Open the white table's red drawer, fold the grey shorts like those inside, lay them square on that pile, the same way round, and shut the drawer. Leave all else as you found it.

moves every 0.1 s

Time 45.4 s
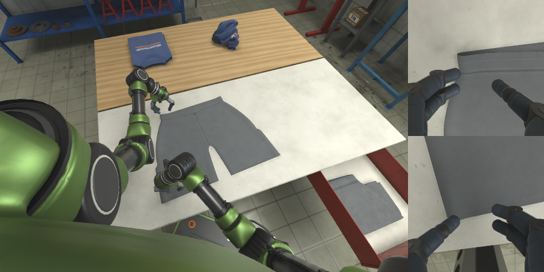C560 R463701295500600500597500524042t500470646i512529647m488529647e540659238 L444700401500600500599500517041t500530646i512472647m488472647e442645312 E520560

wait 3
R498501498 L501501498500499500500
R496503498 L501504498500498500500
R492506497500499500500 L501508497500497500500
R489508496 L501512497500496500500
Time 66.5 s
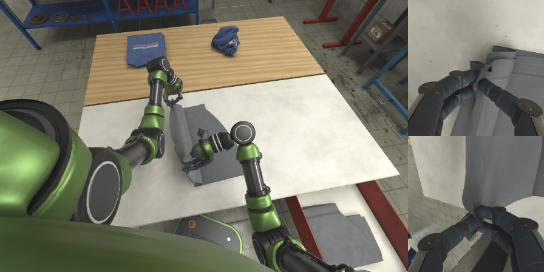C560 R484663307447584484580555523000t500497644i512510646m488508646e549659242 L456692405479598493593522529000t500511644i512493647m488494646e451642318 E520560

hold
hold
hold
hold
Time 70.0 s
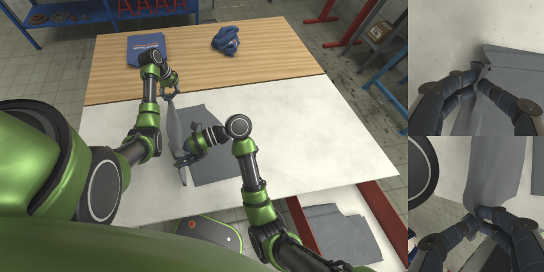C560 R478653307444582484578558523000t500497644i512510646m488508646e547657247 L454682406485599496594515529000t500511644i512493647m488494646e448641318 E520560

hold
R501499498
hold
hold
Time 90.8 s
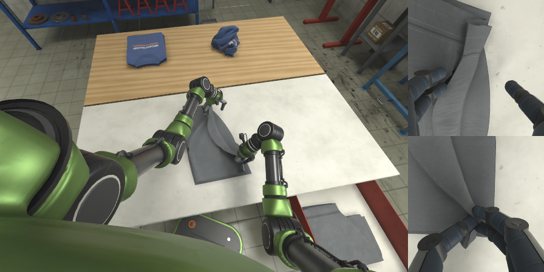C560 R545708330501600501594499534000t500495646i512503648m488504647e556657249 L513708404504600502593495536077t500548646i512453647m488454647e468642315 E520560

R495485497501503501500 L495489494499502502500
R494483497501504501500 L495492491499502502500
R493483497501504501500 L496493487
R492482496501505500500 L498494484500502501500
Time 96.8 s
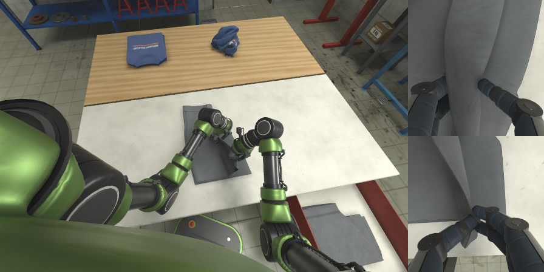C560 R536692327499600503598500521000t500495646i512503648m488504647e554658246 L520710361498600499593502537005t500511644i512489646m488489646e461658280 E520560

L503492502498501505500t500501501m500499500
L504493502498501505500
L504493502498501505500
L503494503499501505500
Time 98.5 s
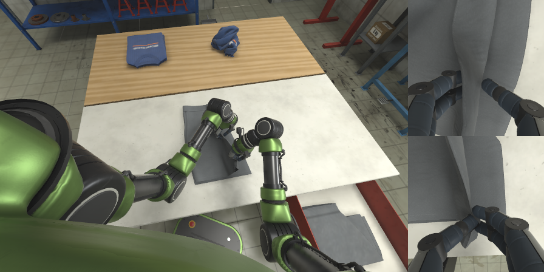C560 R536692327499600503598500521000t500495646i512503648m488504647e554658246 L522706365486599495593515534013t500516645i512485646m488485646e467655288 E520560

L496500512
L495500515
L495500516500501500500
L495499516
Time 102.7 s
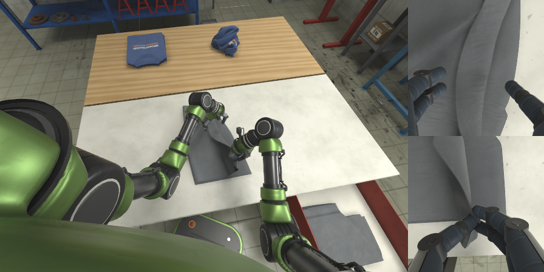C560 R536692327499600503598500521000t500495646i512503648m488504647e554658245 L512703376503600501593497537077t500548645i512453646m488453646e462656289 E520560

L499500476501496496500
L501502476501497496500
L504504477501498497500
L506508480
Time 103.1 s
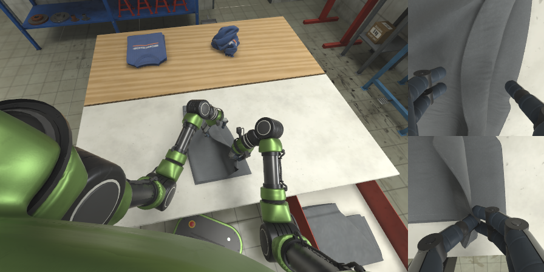C560 R536692327499600503598500521000t500495646i512503648m488504647e554658246 L512703369507600503591493540077t500548645i512453646m488453646e459658281 E520560

L508512483
L509515486
L509517489
L511517491
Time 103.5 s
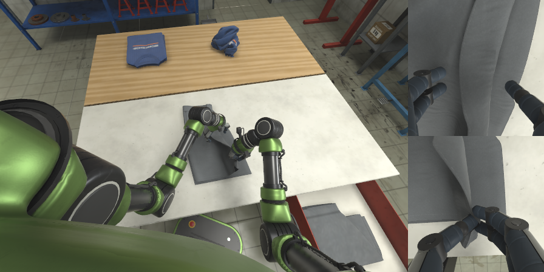C560 R536692327499600503598500521000t500495646i512503648m488504647e554658246 L515708364508600503591492541077t500548645i512453646m488453646e458659277 E520560

L513515494
L516510497
L519505500
L521501502
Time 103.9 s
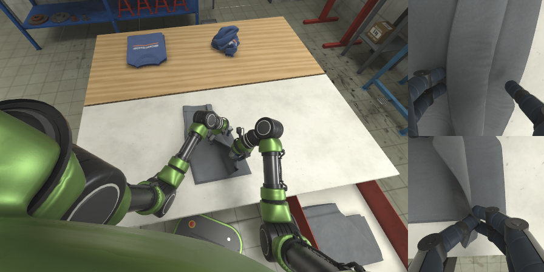C560 R536692327499600503598500521000t500495646i512503648m488504647e554658246 L520712363507600503591492541077t500548645i512453646m488453646e459659278 E520560

L522499504
L522497506
L521496507
L520496509
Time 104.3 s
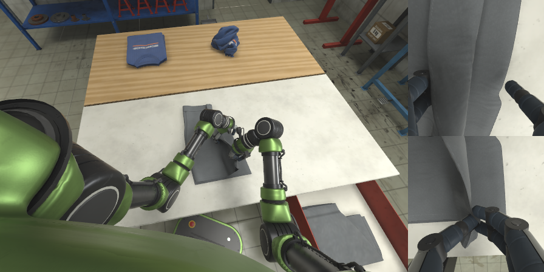C560 R536692327499600503598500521000t500495646i512503648m488504647e554658246 L527712365507600503591492541077t500548645i512453646m488453646e463658282 E520560

L520496511
L518497513
L517497515
L514498517
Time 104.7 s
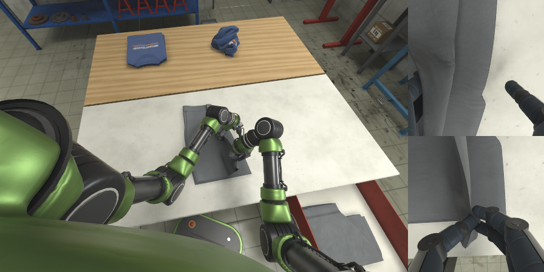C560 R536692327499600503598500521000t500495646i512503648m488504647e554658246 L532711369507600503591492541078t500548645i512453646m488453646e467656287 E520560

L511498518
L508498518
L505498517
L503499514
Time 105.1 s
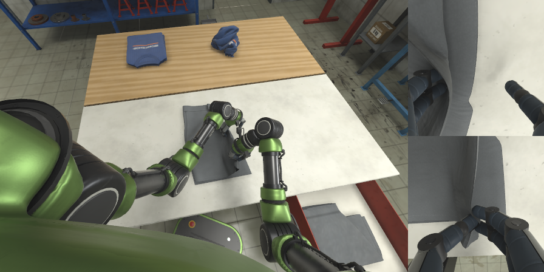C560 R536692327499600503598500521000t500495646i512503648m488504647e554658245 L536711375507600503591492541078t500548645i512453646m488453646e470653293 E520560

L501499511
hold
hold
hold
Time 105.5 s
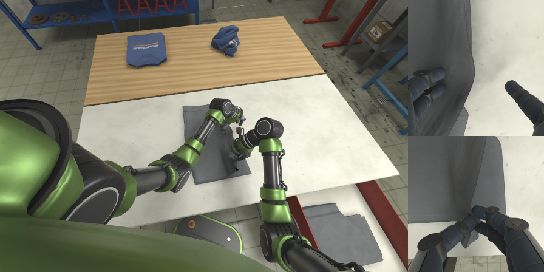C560 R536692327499600503598500521000t500495646i512503648m488504647e554658245 L536711378508600503591492541078t500548645i512453646m488453646e471652295 E520560

hold
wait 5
L499496500t500493500i500507500m500507500
L498492502t500488500i500512500m500512500
L496486504t500488500i500512500m500512500
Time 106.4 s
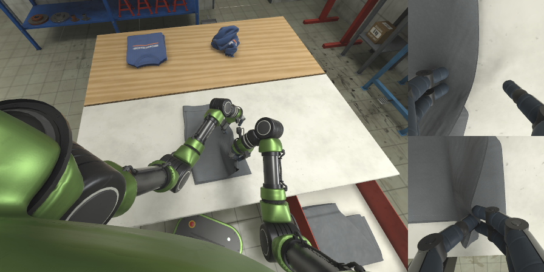C560 R536692327499600503598500521000t500495646i512503648m488504647e554658245 L536710378508600503591492541067t500542646i512458646m488458646e471652295 E520560

L494482506t500488500i500512500m500512500
L490481510500498500500t500488500i500512500m500512500
L486481515500497501500t500489500i500512500m500512500
L483485520499496502500t500492498i500506499m500506499
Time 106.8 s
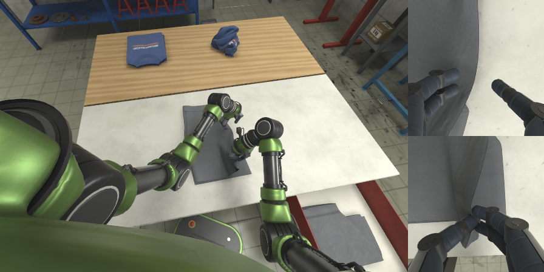C560 R536692327499600503598500521000t500495646i512503648m488504647e554658245 L534704382507600503590492542038t500528646i512473647m488472647e471651297 E520560

L482488523499495502500t500497500i500502500m500502500
L482491525499495502500t500493498i500505499m500505499
L481492526499494502500t500485495i500512497m500512497
L481493526499495502500t500498500i500502500m500502500
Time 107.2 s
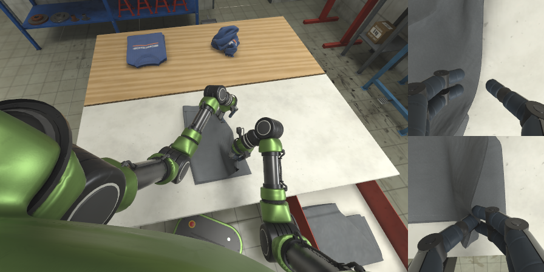C560 R536692327499600503598500521000t500495646i512503648m488504647e554658245 L529701388505600502588494546028t500522644i512477646m488477646e471649302 E520560

L481494526499495502500t500505502i500498501m500498501
L482495526499495502500
L482496526499495502500
L482497527500496502500
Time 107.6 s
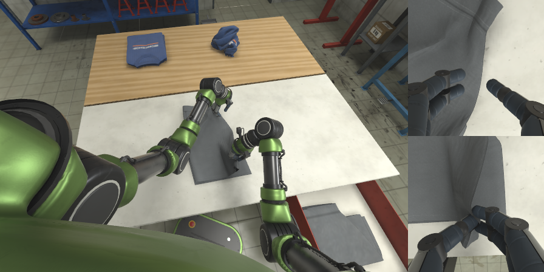C560 R536692327499600503598500521000t500495646i512503648m488504647e554658245 L522700398503600501585497552028t500523645i512478646m488478646e471645309 E520560

L482498526500496502500
L483498525500496502500
L485498522
L488498517500498501500
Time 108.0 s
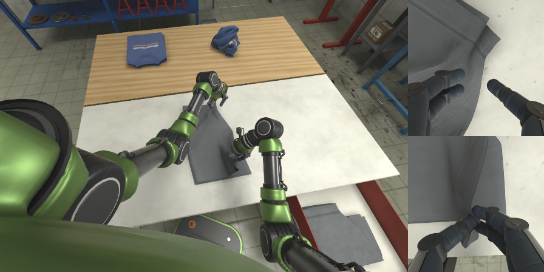C560 R536692327499600503598500521000t500495646i512503648m488504647e554658245 L516699407501600500583499556029t500523645i512478646m488477646e471641315 E520560

L491498513500498501500
hold
L498499503
hold
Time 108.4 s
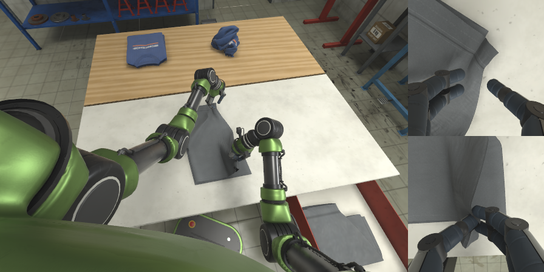C560 R536692327499600503598500521000t500495646i512503648m488504647e554658245 L514699410500600500582500557029t500523645i512478646m488477646e471639318 E520560

hold
L500499499
hold
L501499500500501500500
L502500501
L503502504501503501500
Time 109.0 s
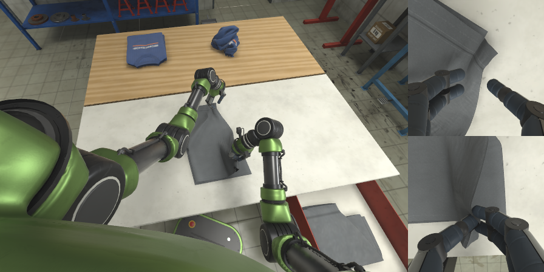C560 R536692327499600503598500521000t500495646i512503648m488504647e554658245 L514700411500600500583500557029t500523645i512478646m488477646e471638319 E520560

L504504506502504502500
L505507508502506502500
L506510509502507503500
L506512510503508503500
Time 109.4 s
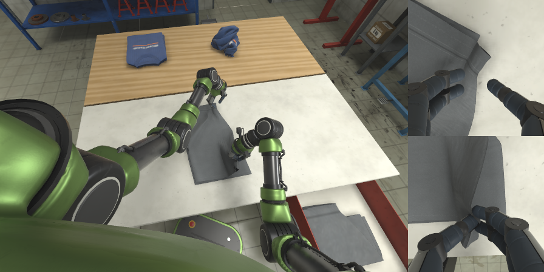C560 R536692327499600503598500521000t500495646i512503648m488504647e554658245 L516702414497600502586501551029t500523645i512478646m488477646e473635322 E520560

L504514509503509504500
L502516508503508503500
L500517506503507503500
L499516504503506502500
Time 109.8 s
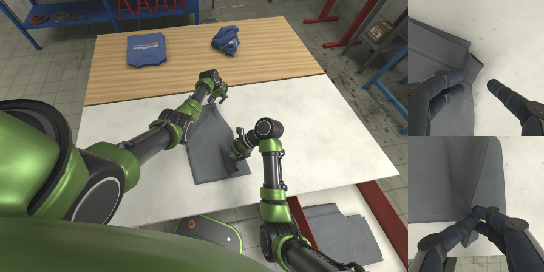C560 R536692327499600503598500521000t500495646i512503648m488504647e554658245 L517707416494600505590503544029t500523645i512478646m488477646e475629327 E520560

L498515502502505502500
L498513500
L497510500501503501500
L498506499
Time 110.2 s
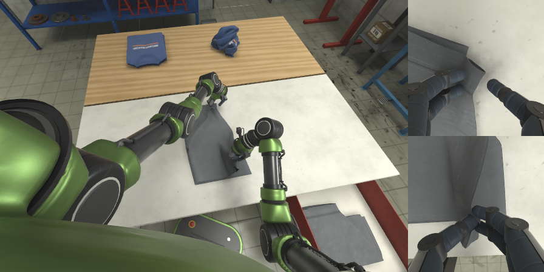C560 R536692327499600503598500521000t500495646i512503648m488504647e554658245 L516712418493599507592504539029t500523645i512478646m488477646e476625330 E520560

hold
L499500498
hold
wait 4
L499498497
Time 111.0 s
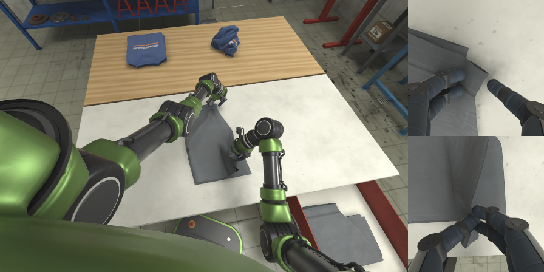C560 R536692327499600503598500521000t500495646i512503648m488504647e554658245 L516713418493599508592504539029t500523645i512478646m488477646e476624331 E520560

hold
hold
hold
hold
L499498498501500502500
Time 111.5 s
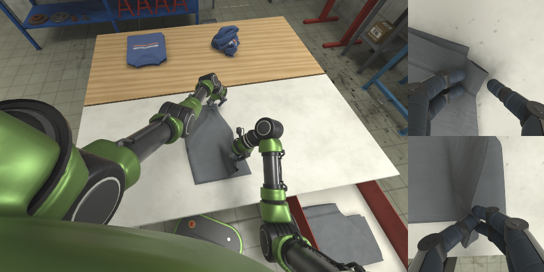C560 R536692327499600503598500521000t500495646i512503648m488504647e554658245 L516713417493599508592504539029t500523645i512478646m488477646e476625330 E520560

L498499497501499504500
L498500496501499506500
L497500496502499507500
L497500496502499507500
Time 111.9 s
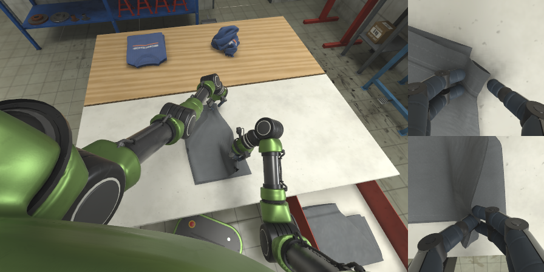C560 R536692327499600503598500521000t500495646i512503648m488504647e554658245 L515713417487599509591508540029t500523645i512478646m488477646e477625329 E520560

L496500496501499507500
L497500496501499506500
hold
L499499497500499503500
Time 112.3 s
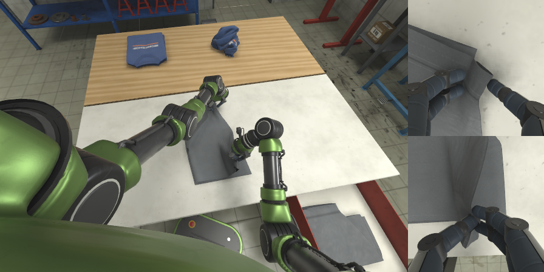C560 R536692327499600503598500521000t500495646i512503648m488504647e554658245 L514714417481598510590514541029t500523645i512478646m488477646e478626329 E520560

L499499498
hold
hold
hold
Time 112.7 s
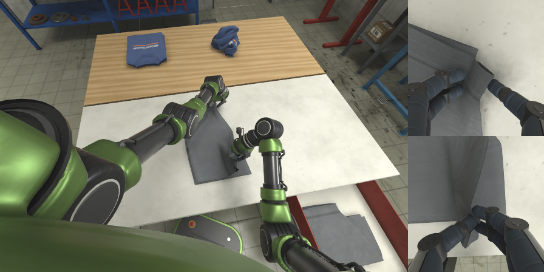C560 R536692327499600503598500521000t500495646i512503648m488504647e554658245 L514714416479597509590515541029t500523645i512478646m488477646e479625329 E520560

hold
L499498498t500496500i500504500m500504500
L498498498
L497498497t500496500i500504500m500504500
L497497497t500496500i500504500m500504500
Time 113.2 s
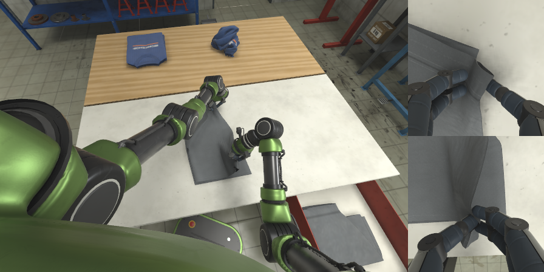C560 R536692327499600503598500521000t500495646i512503648m488504647e554658245 L513714416479597509590515541021t500519645i512481646m488481646e478625329 E520560

L497497497t500496500i500504500m500504500
L497497497t500496500i500504500m500504500
L497497498t500496500i500504500m500504500
L497496498t500496500i500504500m500504500
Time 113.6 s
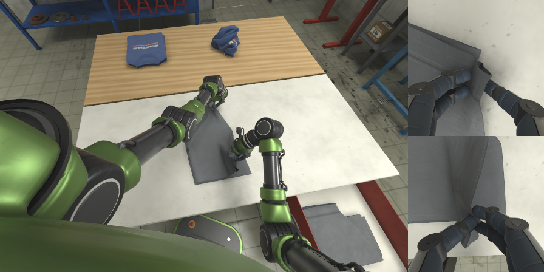C560 R536692327499600503598500521000t500495646i512503648m488504647e554658245 L513713416479597509590515541012t500515645i512486646m488485646e478627328 E520560

L497495498t500496500i500504500m500505500
L498495498t500496500i500504500m500505500
L498496498t500495500i500504500m500505500
L499497498t500495500i500504500m500505500
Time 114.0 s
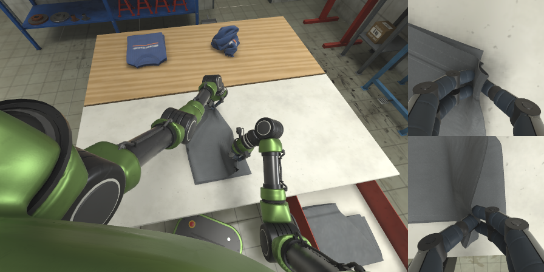C560 R536692327499600503598500521000t500495646i512503648m488504647e554658245 L512712416479597509590515541002t500510645i512490646m488490647e477628327 E520560

Lt500495500i500505500m500505500
Lt500495500i500505500m500505500
Lt500494500i500506500m500506500
Lt500498499i500507499m500507499
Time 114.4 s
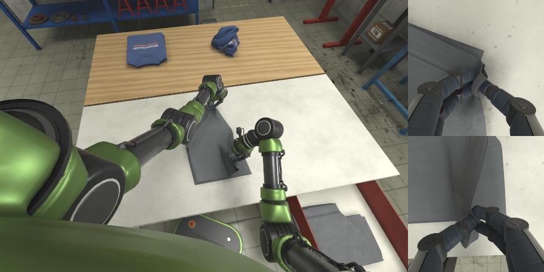C560 R536692327499600503598500521000t500495646i512503648m488504647e554658245 L512712416479597509590515541000t500508647i512492648m488493648e477629327 E520560

Li500508499m500508499
Lt500490495i500508496m500509496
Lt500477488i500516491m500517491
Lt500467480i500523486m500524485
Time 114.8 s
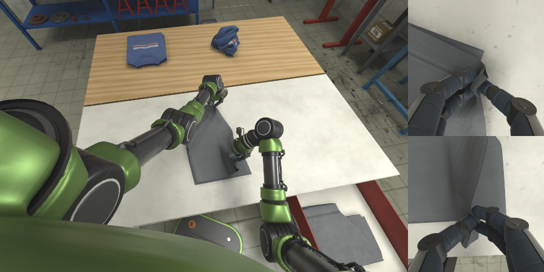C560 R536692327499600503598500521000t500495646i512503648m488504647e554658245 L512712416479597509590515541000t500507646i512495647m488495648e477629327 E520560

Lt500466477i500526484m500527483
Li500525485m500526484
Lt500467478
L499496498
R499498499500500501500 L497493499499501501500
R498498498500500502500 L494488499497501502500
R497497498500500504500 L492483500495501503500
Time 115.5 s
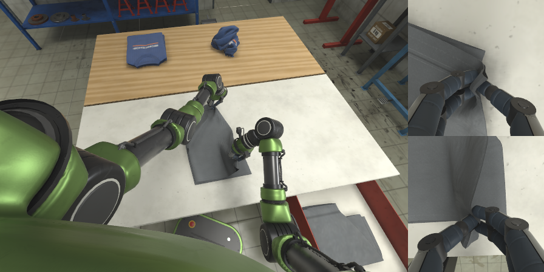C560 R536691327498600503598501521000t500495646i512503648m488504647e554658245 L511711416478597508590517541000t500507646i512495647m488495647e477629327 E520560

R497496498499500505500 L489479500493501503500
R496496498499500505500 L487477499492501504500
R495495498499501506500 L486475499491501504500
R494495497499501506500 L484475499491501505500
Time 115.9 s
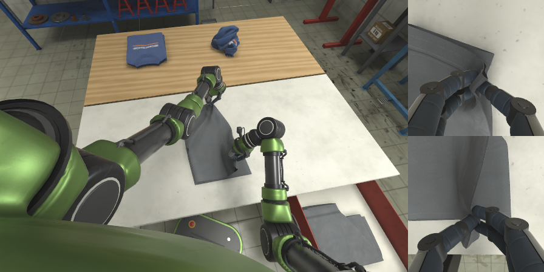C560 R534690327493600502598506521000t500495646i512503648m488504647e554658245 L507704416475597501590523538000t500507646i512495647m488495647e476625330 E520560

R494494497499501506500 L483475499491501505500
R494494497499500506500 L482475499491501505500
R494494498499500506500 L482476498492501504500
R493494498499499506500 L481477498494502503500
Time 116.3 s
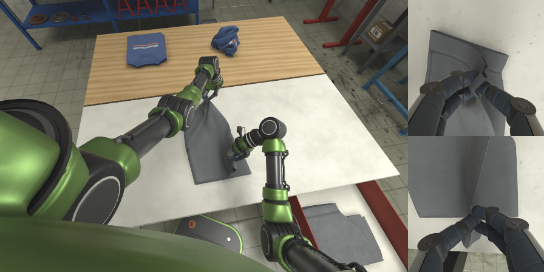C560 R532689326487599501597512520000t500495646i512503648m488504647e555658245 L503698416470595493589531535000t500507646i512495647m488495647e476620334 E520560

R492494498499499506500 L480478497
R492493497498499506500 L479478497499502501500
R491493497498499506500 L478479496500502500500
R491492497498499506500t500532478 L477479496500502500500
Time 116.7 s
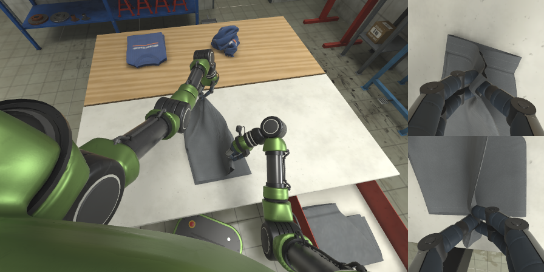C560 R529687326480598499596520521000t500495646i512503648m488504647e555658246 L495690416468594490589533531000t500507646i512495647m488495647e472623333 E520560

R490492498499498507500 L476480497499502500500
R490492498499498507500 L476481497499502501500
R489492498499499506500 L476481497499502501500
R489492498498499506500 L475483496500502501500
